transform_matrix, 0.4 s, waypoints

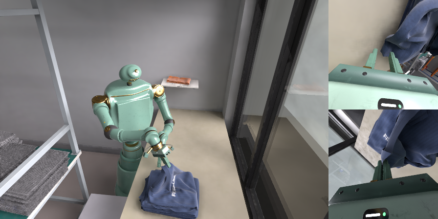R 690 -49 1064, 44 27 -85, -84 -22 -50, 3. L 464 22 840, 48 -42 -77, 58 -50 64, 33. Base. Camera 1395 -517 1877, -75 47 -47, 53 85 1
right matrix: 0.325 -0.836 0.442 0.690 -0.937 -0.221 0.272 -0.049 -0.130 -0.503 -0.854 1.064; gripper: 0.003
left matrix: 0.655 0.584 0.480 0.464 0.756 -0.502 -0.421 0.022 -0.005 0.638 -0.770 0.840; gripper: 0.033
base: 0.000 0.000 0.000

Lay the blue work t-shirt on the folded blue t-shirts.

right matrix: 0.323 -0.840 0.437 0.690 -0.938 -0.222 0.267 -0.049 -0.128 -0.496 -0.859 1.063; gripper: 0.000
left matrix: 0.648 0.598 0.472 0.467 0.761 -0.512 -0.398 0.018 0.003 0.617 -0.787 0.835
